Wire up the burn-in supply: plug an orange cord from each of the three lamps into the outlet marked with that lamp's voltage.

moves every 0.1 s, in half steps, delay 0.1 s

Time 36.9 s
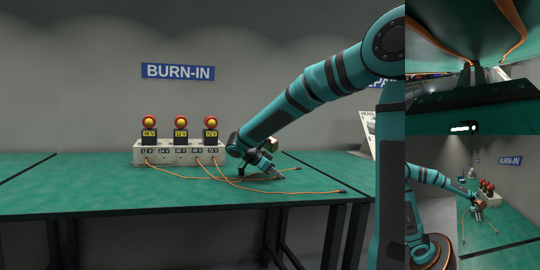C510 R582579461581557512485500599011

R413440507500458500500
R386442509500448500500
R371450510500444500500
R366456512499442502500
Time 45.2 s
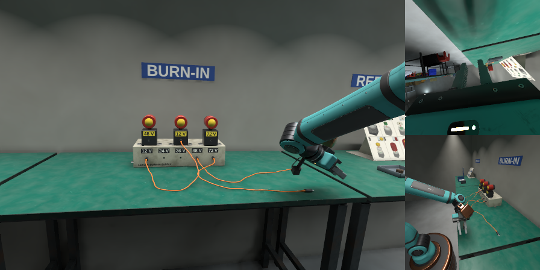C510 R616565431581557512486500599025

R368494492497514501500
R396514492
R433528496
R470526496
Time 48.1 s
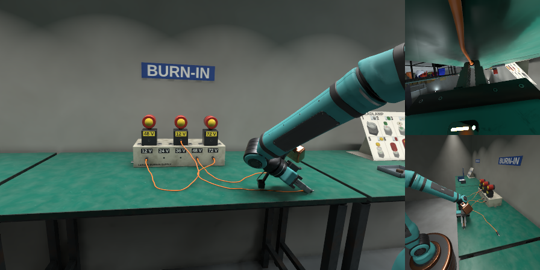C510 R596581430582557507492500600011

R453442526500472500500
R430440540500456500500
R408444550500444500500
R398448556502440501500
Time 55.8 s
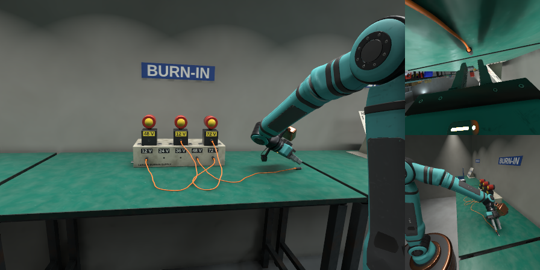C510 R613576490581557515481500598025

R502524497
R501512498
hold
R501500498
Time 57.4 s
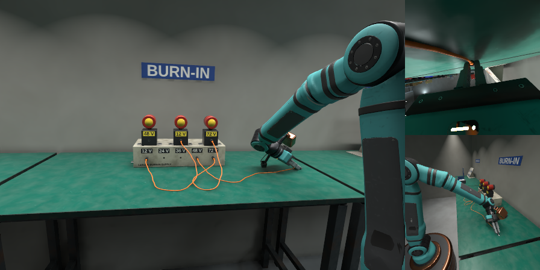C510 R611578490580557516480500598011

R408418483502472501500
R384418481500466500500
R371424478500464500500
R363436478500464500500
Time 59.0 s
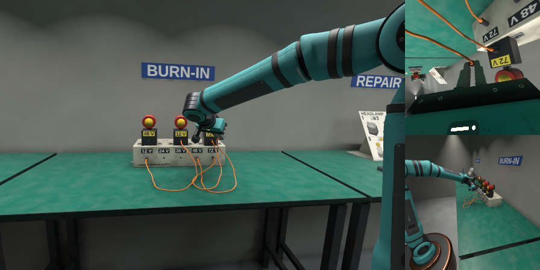C510 R514544475541557571413500550011

R344498478500460500500
R345502479501460503500
R344506481501458503500
R345510484499458502500
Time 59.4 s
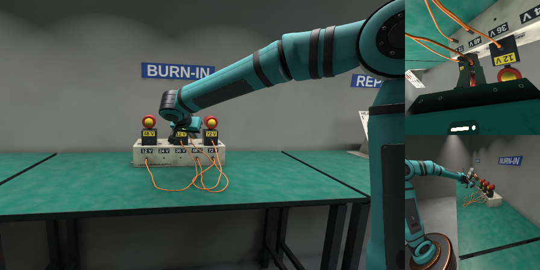C510 R482544471521557579403500525011

R344516485499456502500
R348522490499456502500
R358524498501456503500
R387526511502462501500
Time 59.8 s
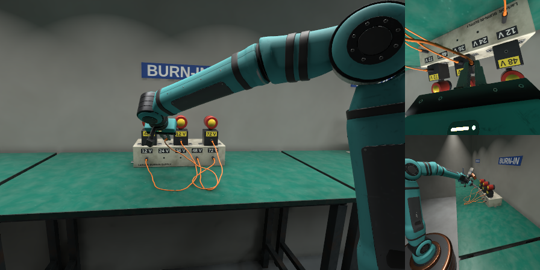C510 R457548469502558582400501502011

R419520520501470503500
R458512517
R483504509499492502500
hold
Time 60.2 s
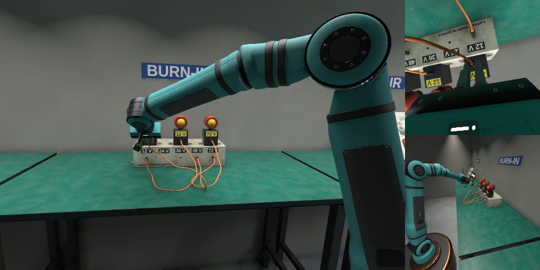C510 R443551472488558581401500485011

hold
hold
hold
R500496507502500501500
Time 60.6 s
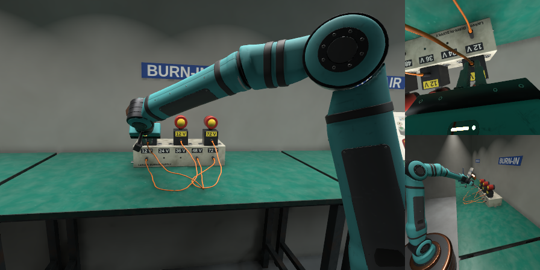C510 R443552472488558581401500485011

R499496513
R500496516
R501496514
R500496512
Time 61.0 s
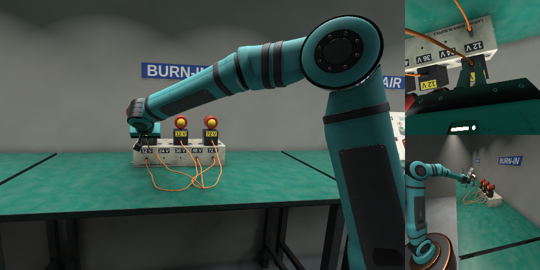C510 R442551475487557581401500485011

R500496512
R499496513
R500496516
R498496520
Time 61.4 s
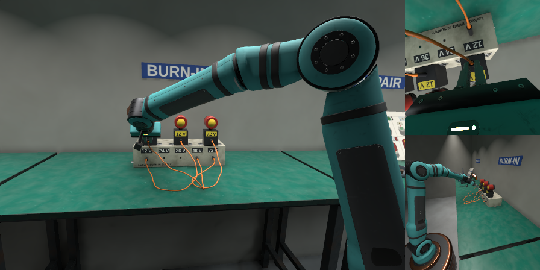C510 R442551477488558581401500485011

R498496520
R499498518
R500496512
hold
hold
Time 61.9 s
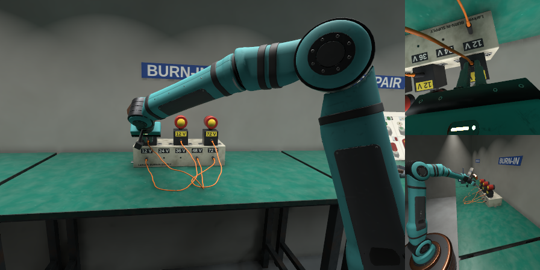C510 R442551478488558580401500485011

R501498503
R503498495
hold
hold
hold
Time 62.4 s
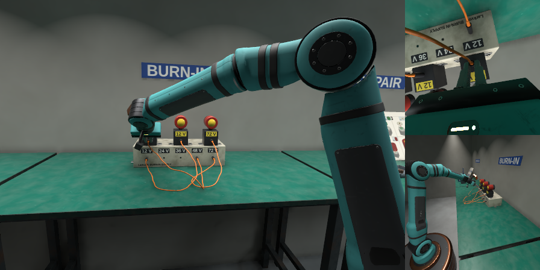C510 R442551478487557581401500484011

R504496498500502500514
hold
hold
hold
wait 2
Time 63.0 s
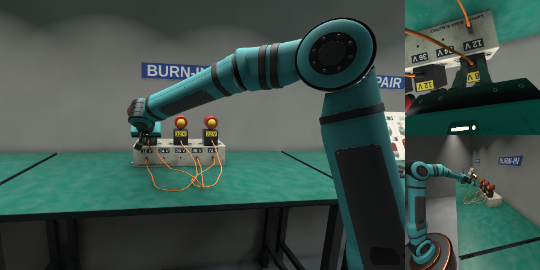C510 R442551478487557581401500485025

hold
hold
R506478478
R513456454498500499500
R526430416494500499500
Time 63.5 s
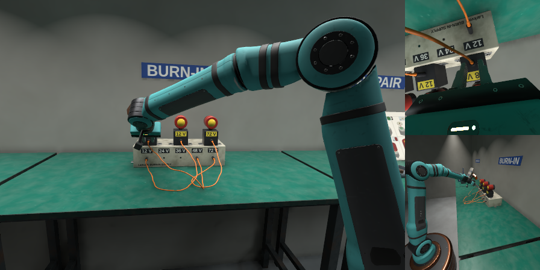C510 R443549475488557581401500485025

R539420390489500498500
R550422372488500497500
R555430370488500497500
R546442390
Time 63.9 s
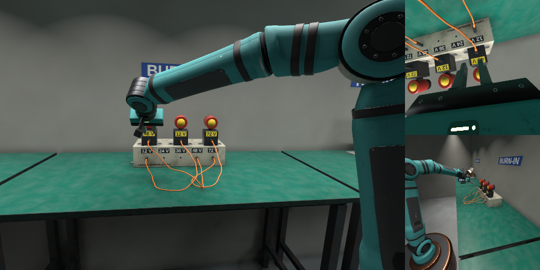C510 R451535453488562577401500485025

R532452417
R517472455
R508486479
hold
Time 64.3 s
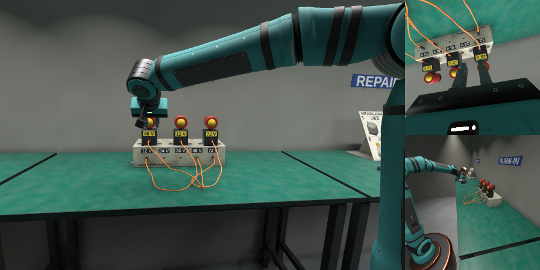C510 R455529443489564576401500485025

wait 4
R504496498
hold
hold
hold
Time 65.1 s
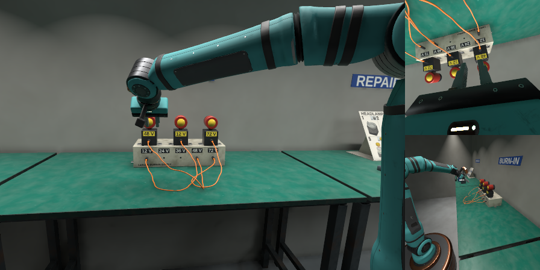C510 R455529443489564576401500485025

hold
hold
hold
hold
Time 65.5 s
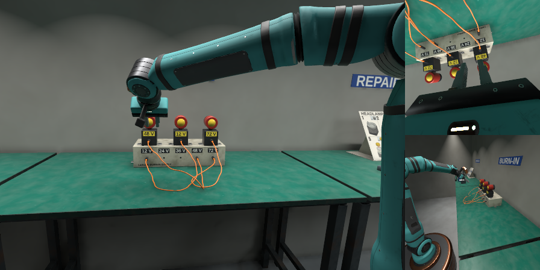C510 R455529443489564576401500485025

hold
hold
hold
hold
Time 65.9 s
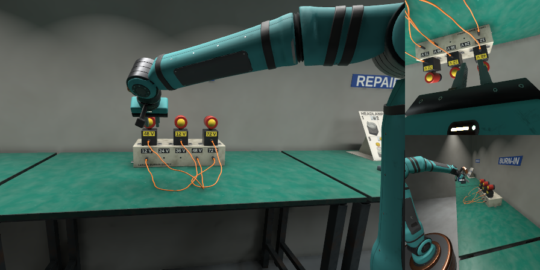C510 R455529443489564576401500485025

done
